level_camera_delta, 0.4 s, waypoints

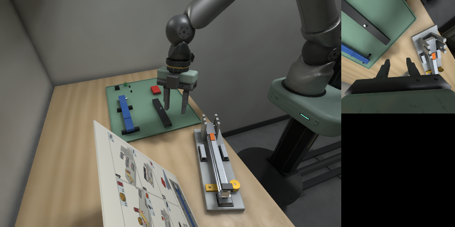R 6 349 470, -7 98 -19, 93 0 -37, 46. Camera 469, -2 62 78, 100 2 0

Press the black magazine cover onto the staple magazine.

R455513596516445499500
